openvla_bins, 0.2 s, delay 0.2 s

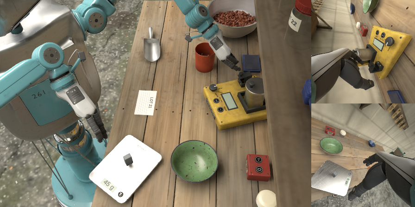R -181 57 900, 8 62 78, 61 59 -53, 96, tips 15 -12 123, 21 106 124, 4 106 125. L 295 -159 1190, 69 33 65, -23 -75 62, 41, tips 15 -8 124, 15 -86 125, 7 -44 74. Camera 999, -8 -62 -78

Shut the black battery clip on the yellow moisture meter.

128 128 128 128 128 128 255 128 128 128 128 128 128 128 128 128 111 119 116 128 128 128 113 128 128 128 128 128 128 128 128 128
